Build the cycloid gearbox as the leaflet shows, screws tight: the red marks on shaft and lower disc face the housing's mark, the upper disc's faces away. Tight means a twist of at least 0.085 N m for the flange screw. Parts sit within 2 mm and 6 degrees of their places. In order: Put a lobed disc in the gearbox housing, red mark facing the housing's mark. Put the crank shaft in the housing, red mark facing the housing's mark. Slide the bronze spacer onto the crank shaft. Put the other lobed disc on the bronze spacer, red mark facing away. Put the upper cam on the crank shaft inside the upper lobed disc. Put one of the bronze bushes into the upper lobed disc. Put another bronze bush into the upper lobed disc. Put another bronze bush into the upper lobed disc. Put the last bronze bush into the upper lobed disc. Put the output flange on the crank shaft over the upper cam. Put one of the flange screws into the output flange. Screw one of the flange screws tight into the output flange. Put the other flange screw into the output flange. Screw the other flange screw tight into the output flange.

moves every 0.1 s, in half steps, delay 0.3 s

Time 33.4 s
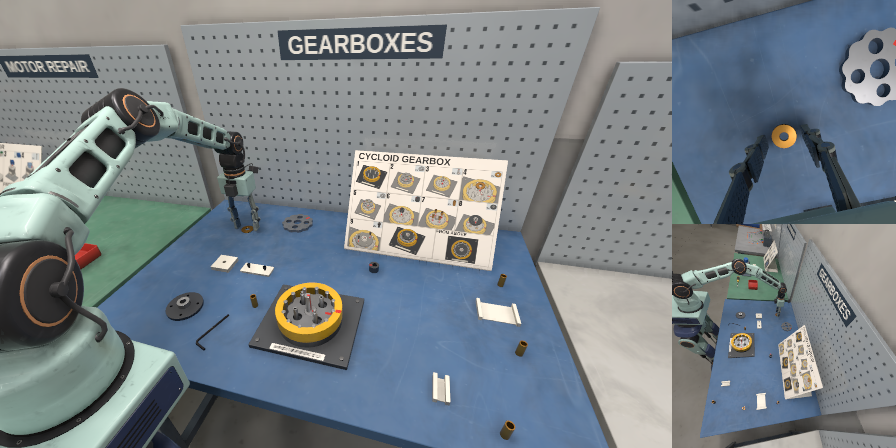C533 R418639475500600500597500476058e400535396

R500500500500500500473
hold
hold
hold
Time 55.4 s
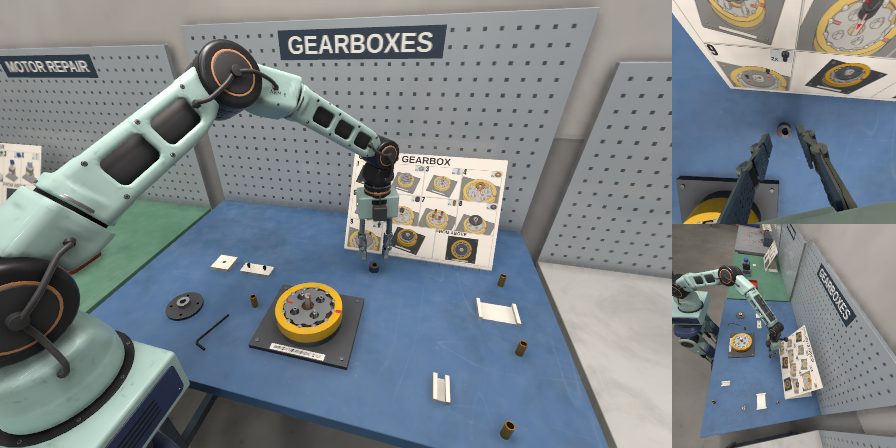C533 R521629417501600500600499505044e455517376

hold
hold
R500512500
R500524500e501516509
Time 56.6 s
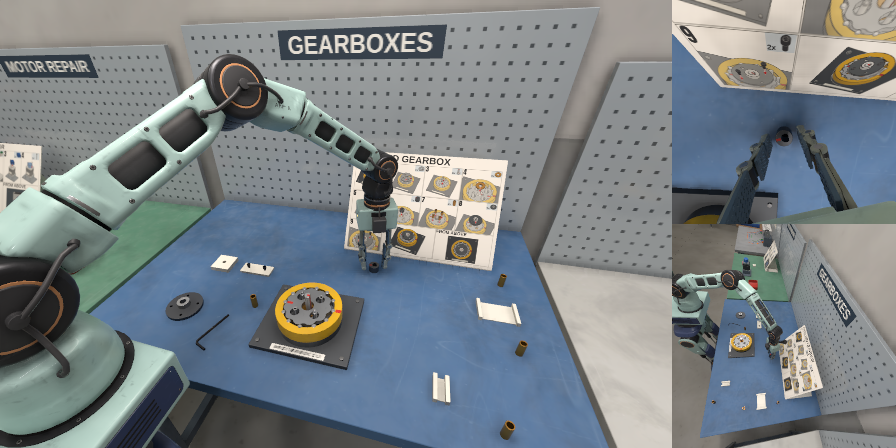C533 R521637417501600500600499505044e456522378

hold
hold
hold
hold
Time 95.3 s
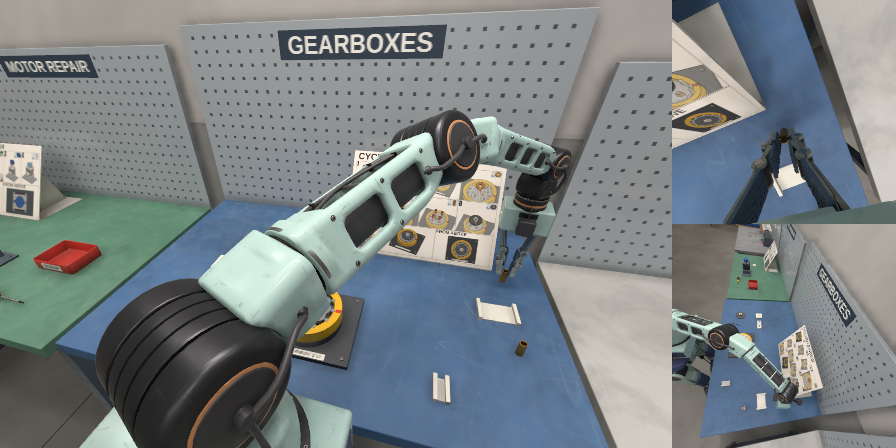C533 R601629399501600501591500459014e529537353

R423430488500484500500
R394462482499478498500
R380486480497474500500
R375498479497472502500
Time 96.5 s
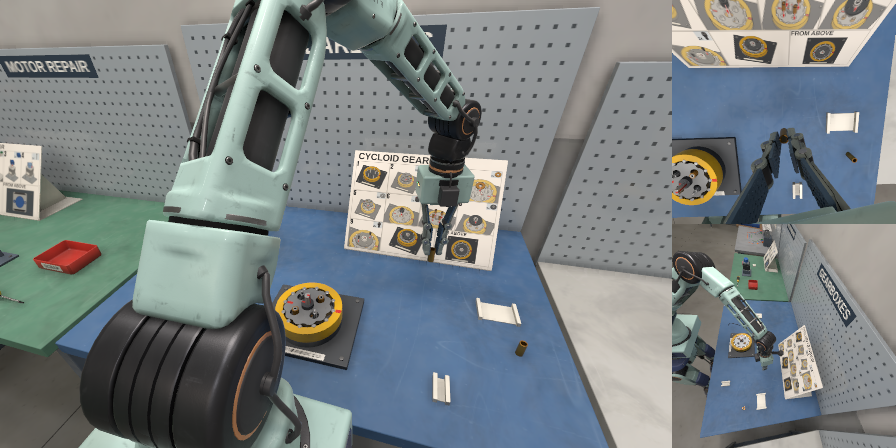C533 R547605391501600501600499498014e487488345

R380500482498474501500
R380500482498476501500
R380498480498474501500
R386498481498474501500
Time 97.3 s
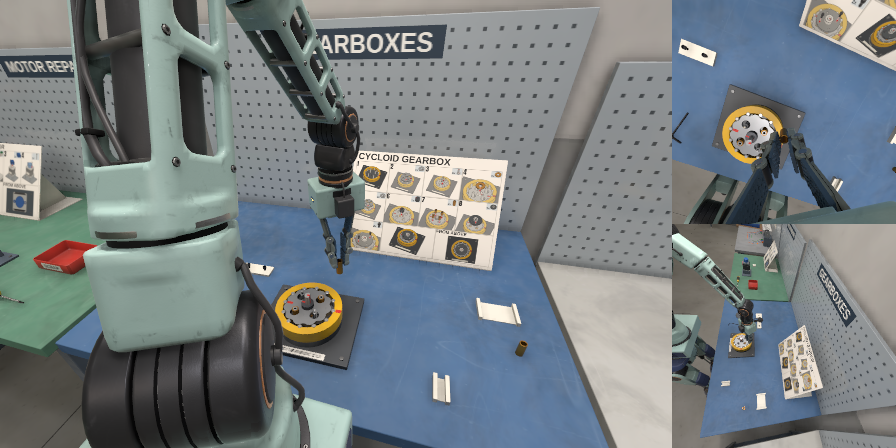C533 R494605383501600501593499537014e466473326

R461522493498496501500
R476528497
R492528499
R500522500
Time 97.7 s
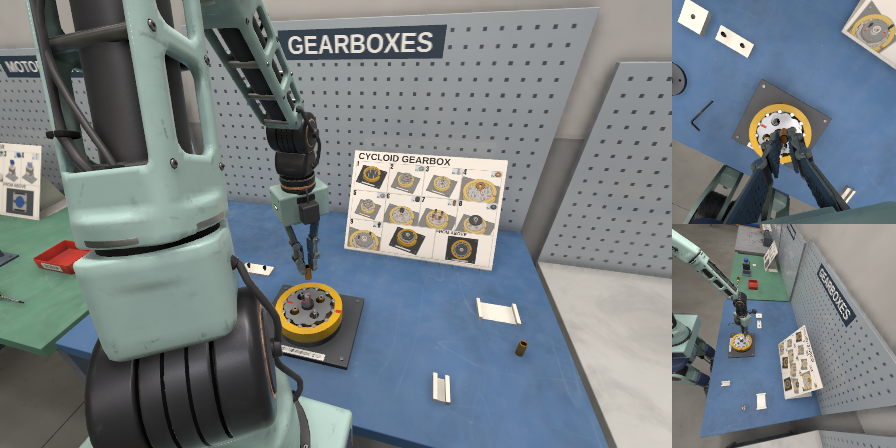C533 R479606381500600501588500548014e462472323

R500516500
R499510498
R500506500
hold
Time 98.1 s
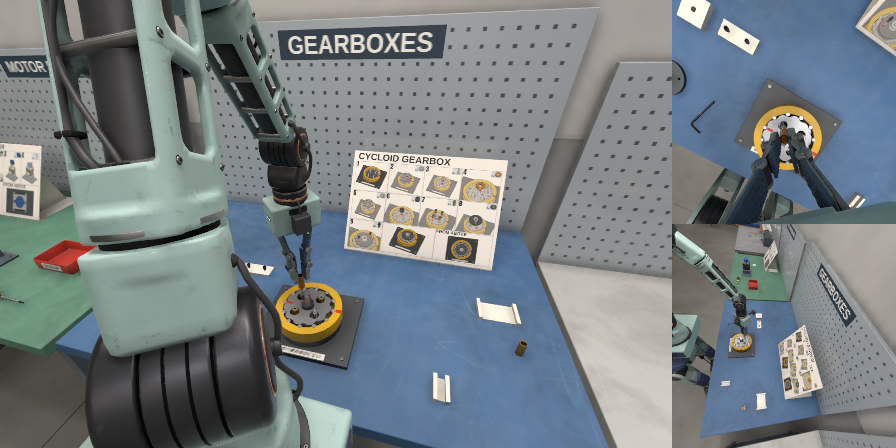C533 R475612380500600500587500549014e461474327

hold
hold
hold
R500504500
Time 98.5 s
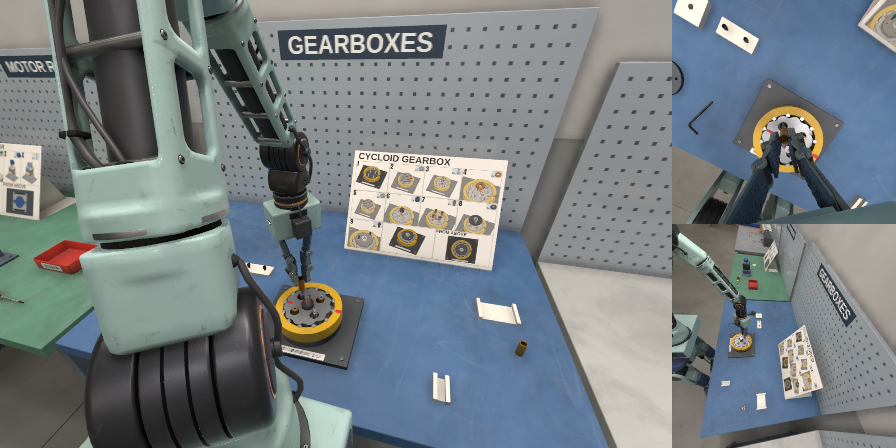C533 R475614380500600500587500549014e461475328

R500510500
R500512500
R500512500
R500510500
R500510500
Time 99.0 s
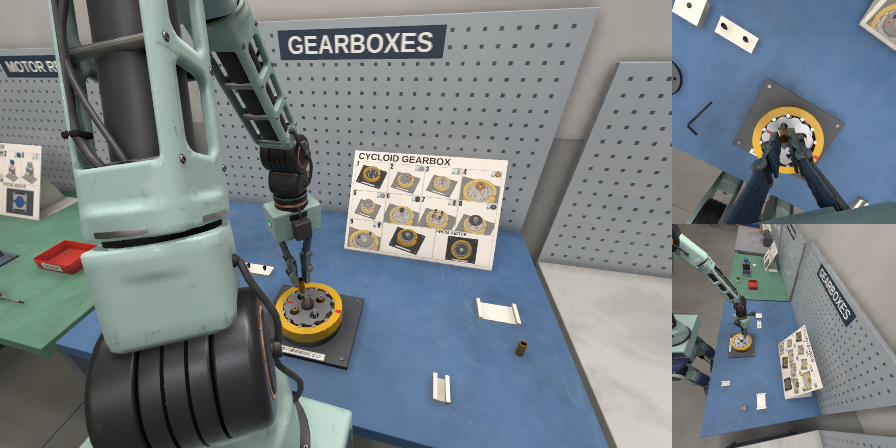C533 R475615380500600500587500549014e461475329

R500510500
R500510500
R500512500
R500512500e491506509
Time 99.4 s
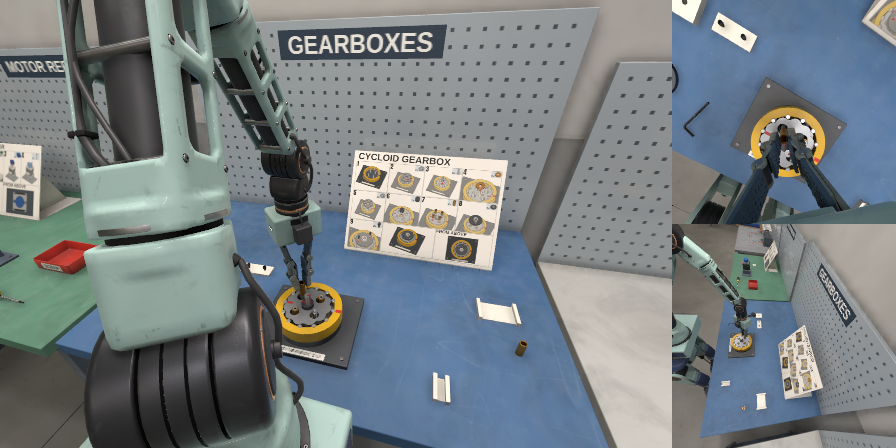C533 R475618380500600500587500549014e461476331

R500510500
R500510500502500499500
R500510500
R500510500
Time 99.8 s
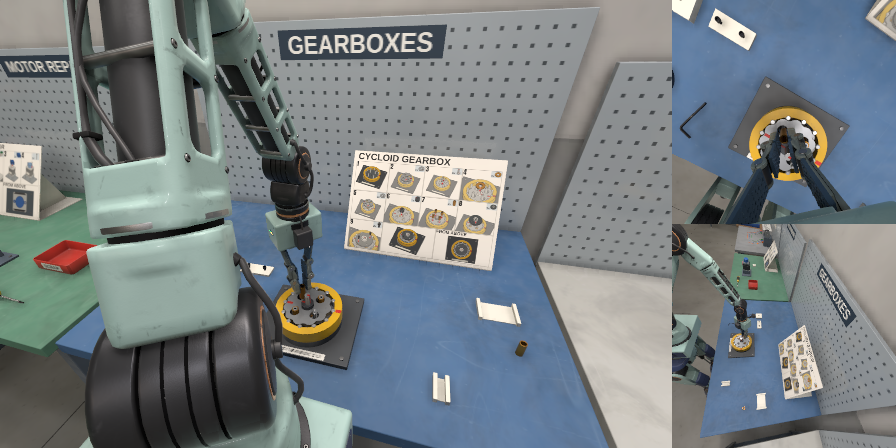C533 R475620381499600500587500549014e461477333

R500510500
R500510500
R500512500
R500512500
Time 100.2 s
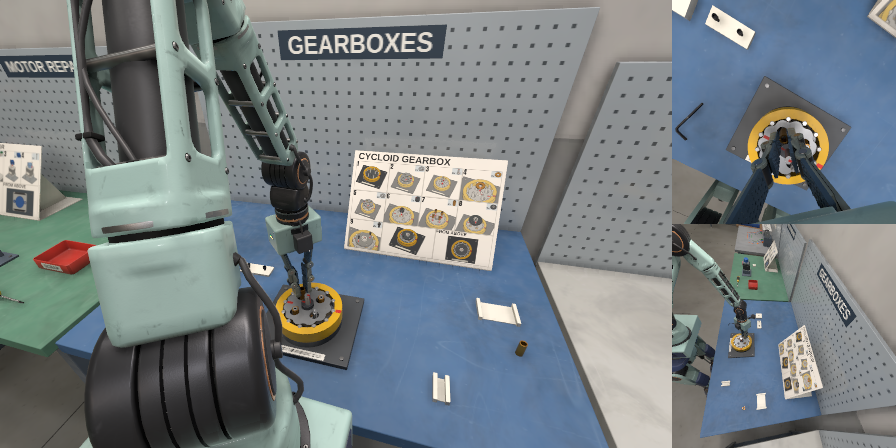C533 R475622380500600501587500549014e460478335

R500510500
R500508500
R500506500
hold
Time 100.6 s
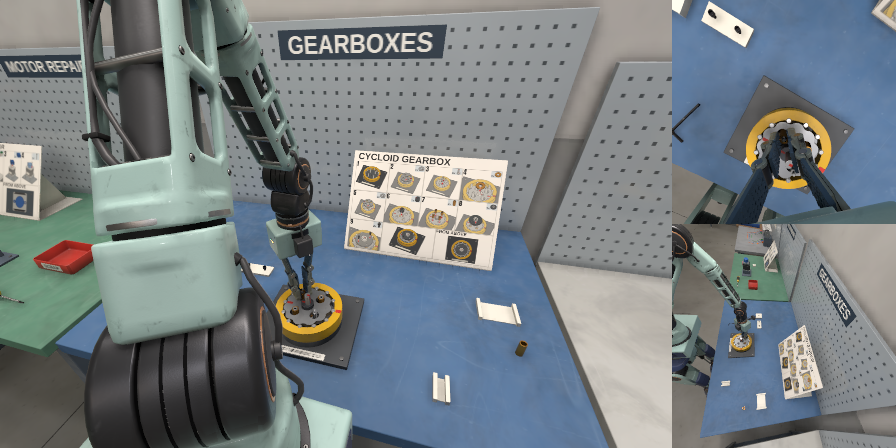C533 R475625381500600501587500549014e460480337

hold
hold
R500498500500500500510
R500500500500500500509
R500500500
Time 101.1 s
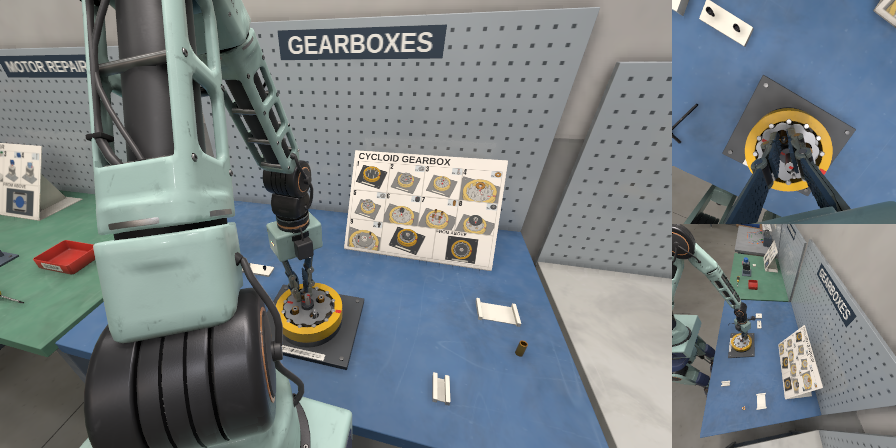C533 R475626381500600501587500549014e460480338

hold
R500490500
R500474500
R500460500
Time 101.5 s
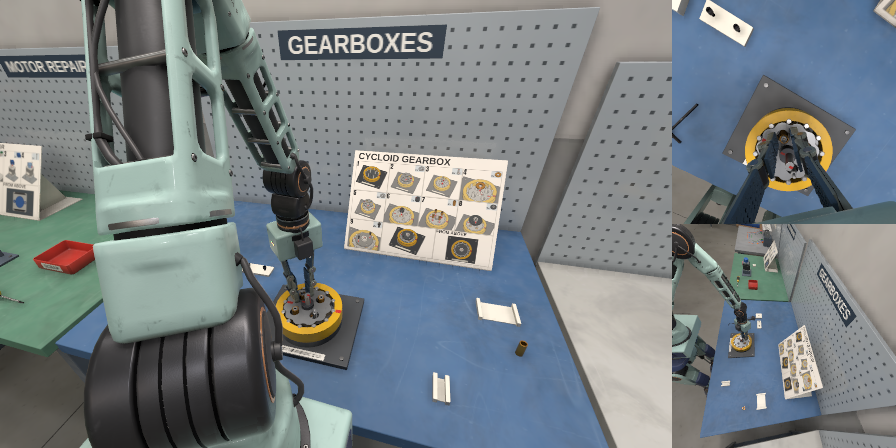C533 R475626380500600501587500549023e460480338

R500452500
R517452496498498501509
R548458488498496501500
R579470481500490500500
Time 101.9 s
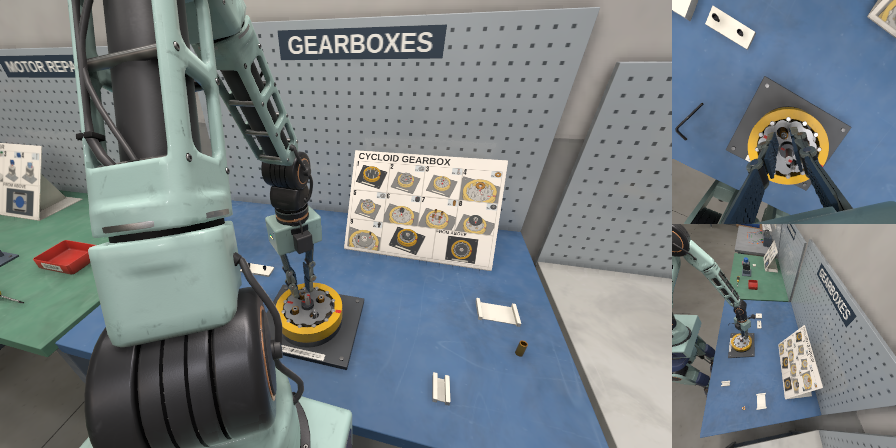C533 R475621381500600501587499549023e460478334

R604488473500482500500
R618498470499478498500
R623500469499478498500
R622500468499480498500e549506510
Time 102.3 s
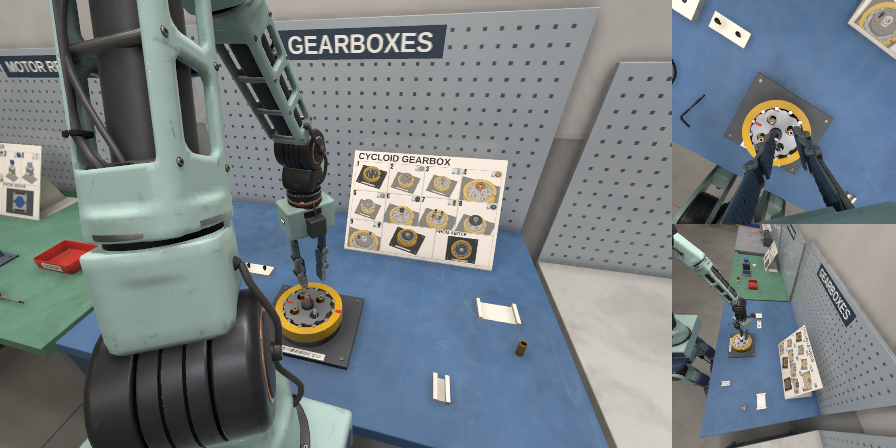C533 R481612379499600501586500551032e465473326

R620500469499482498500e548510512
R621502470499480498500e554512511
R621502470500480500500e557516508
R623500469502480499500
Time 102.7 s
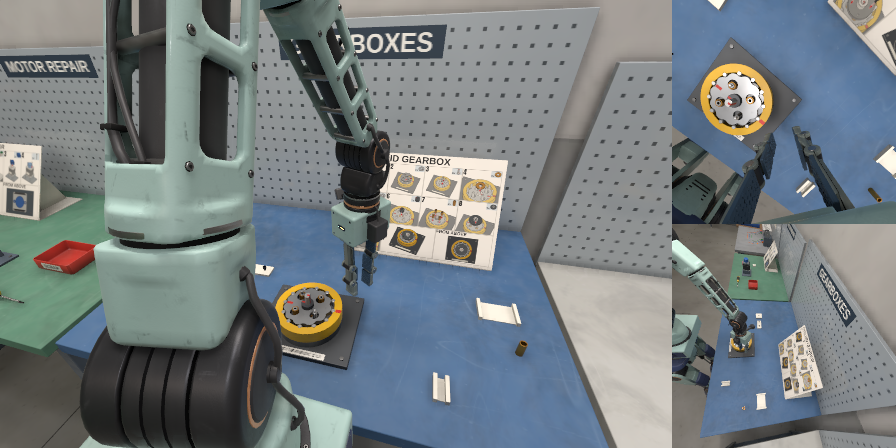C533 R510611371499600501576500565032e477474326

R621500470500480497500
R623500469500480497500
R623502469499482498500
R622502468499482498500
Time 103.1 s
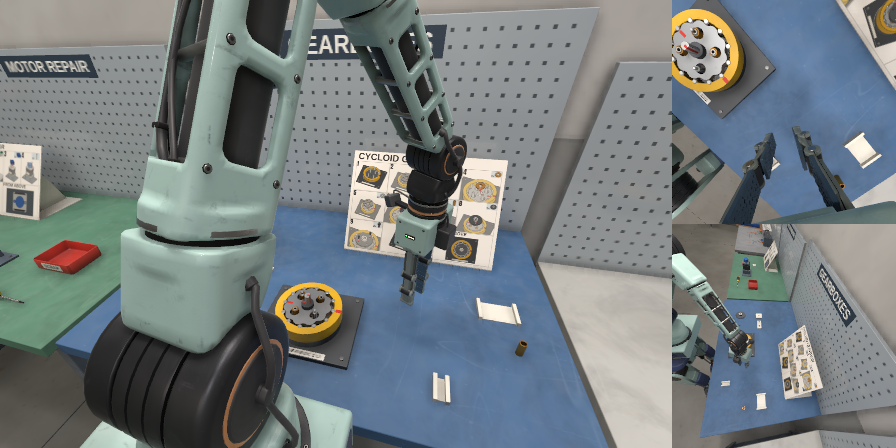C533 R534612364499600500567501574032e490477328

R623502469500480497500
R617504471500480497500e566538500
R604514473500482497500e563540502
R578530482502486499500e556540502
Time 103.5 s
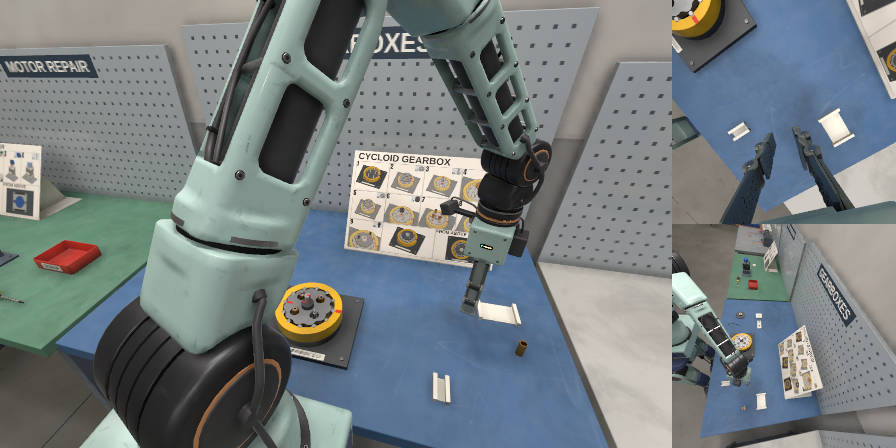C533 R563612356499600500554501584032e505483328

R548550488
R523556494
R507546500
R501530502
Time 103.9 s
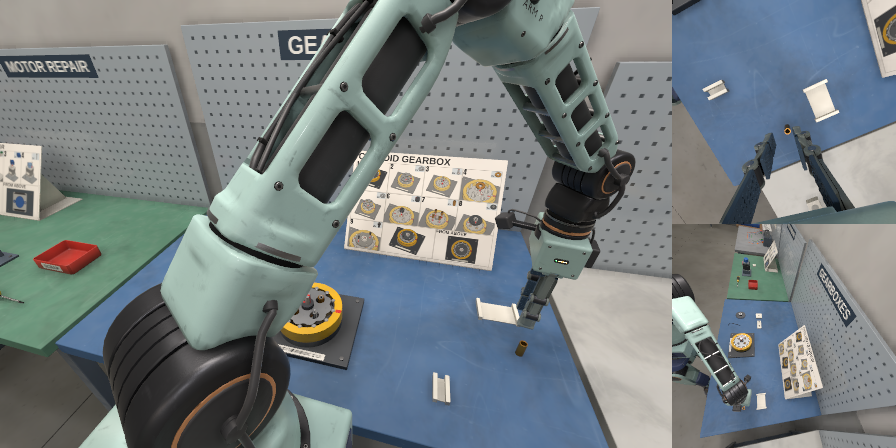C533 R586615350499600500542500591032e520492328

R498520501
R498514501
R500508500
R500504500
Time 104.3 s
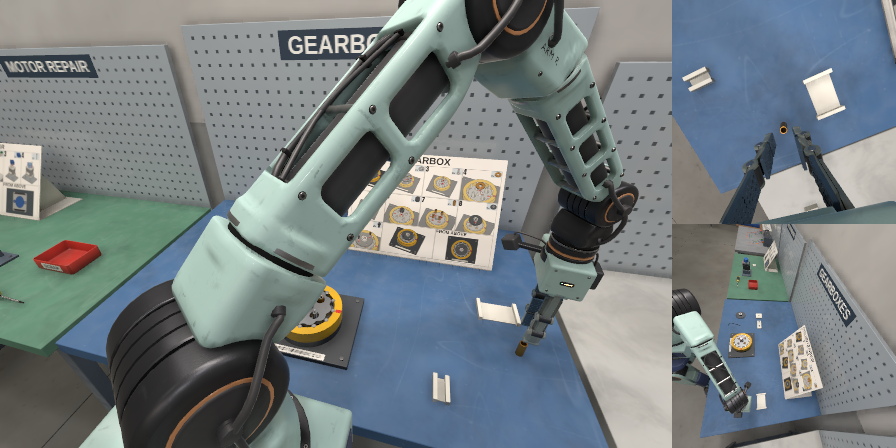C533 R589625349500600500541500591032e525498330

hold
hold
hold
R500512500
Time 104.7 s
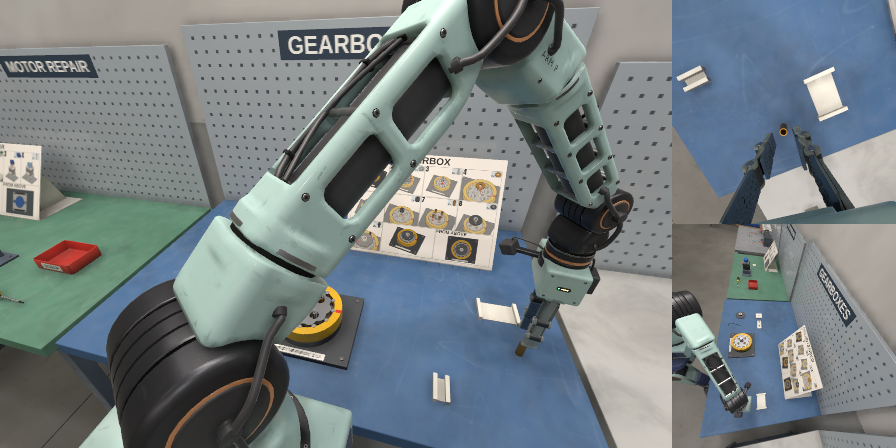C533 R589627349500600500541500591032e526499330

R499526498
R500530500
R500524500
R500518500
R500514500
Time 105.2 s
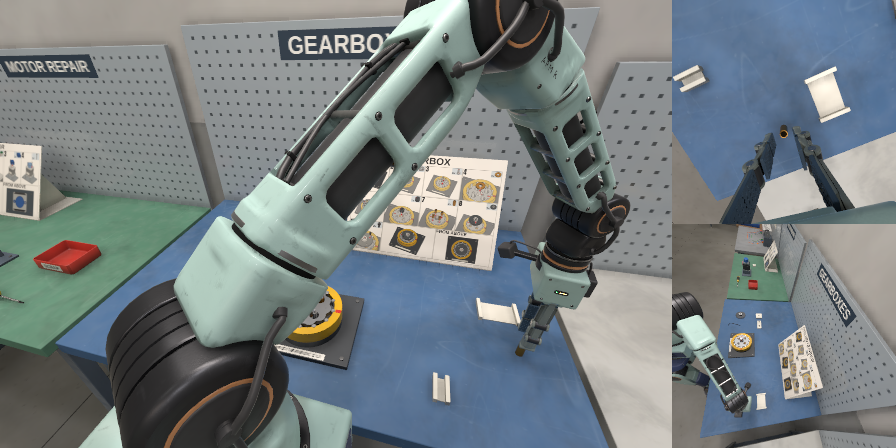C533 R589629349500600500541500591032e527500330

R500508500
hold
hold
R500500500500500500475
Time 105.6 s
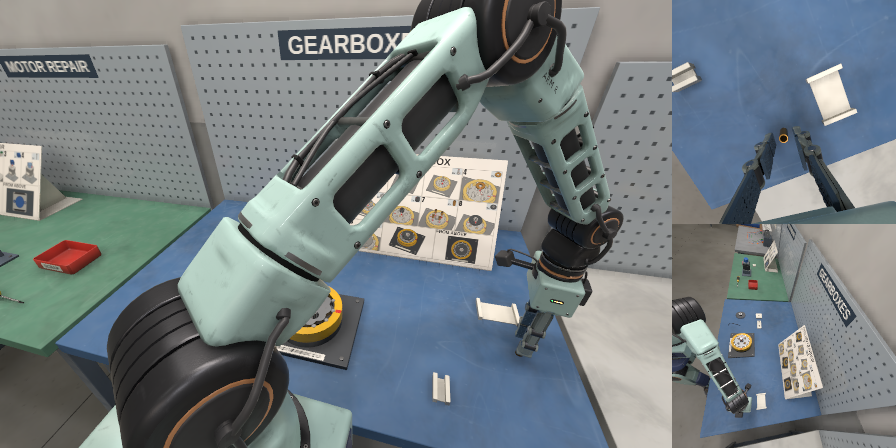C533 R589634349500600500541500591032e529503331

hold
hold
hold
hold
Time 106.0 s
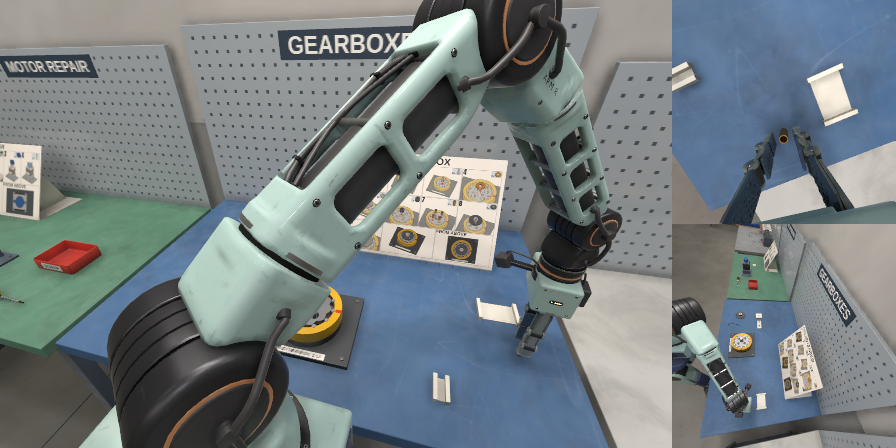C533 R589634349500600500541500591027e529503331

hold
hold
hold
R500486500
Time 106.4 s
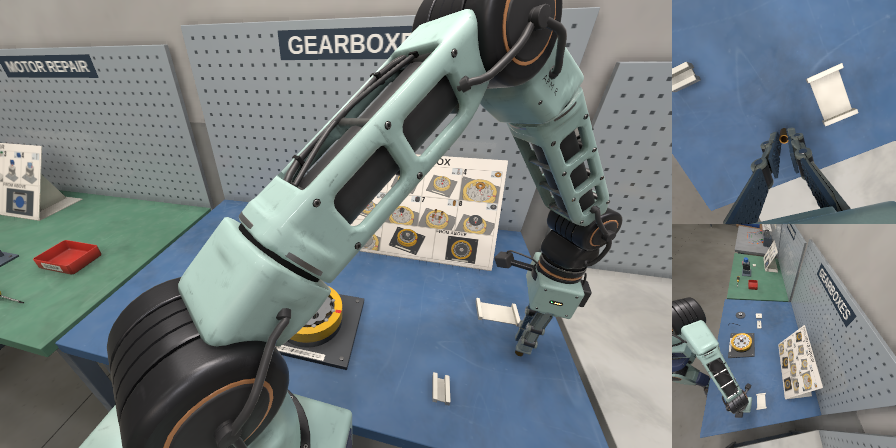C533 R589634349500600500541500591014e529503331

R500470500
R500454500
R500438500
R496414501
R484398502e449448487
